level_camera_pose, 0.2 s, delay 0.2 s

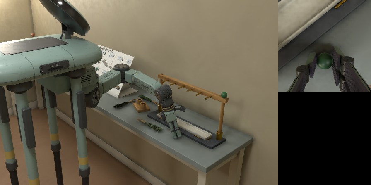R 202 867 1471, 31 95 1, 4 0 -100, 28. Base. Camera 892, 0 40 92, 100 -1 0
R550717618531595501504500400028 B500500500

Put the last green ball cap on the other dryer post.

R550711618531595501504500400018
